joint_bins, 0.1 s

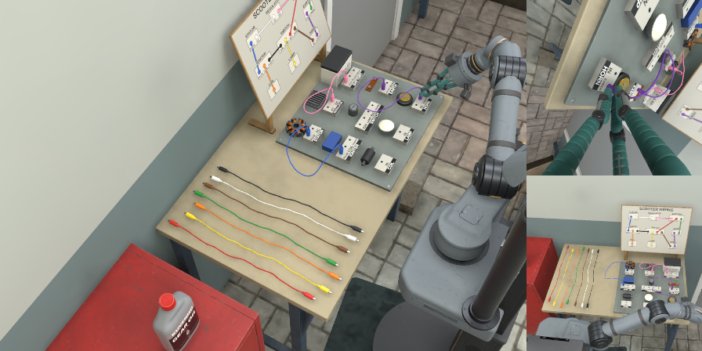R joints 98 -26 61 66 27 71 -103, 369 -557 53, 61 17 -77, 15 93 32, 8. Torso joints 770. Base. Camera 2 911 1653, 34 -46 -82, -85 -52 -6

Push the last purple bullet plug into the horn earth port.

128 128 128 128 128 128 128 9 128 128 128 128
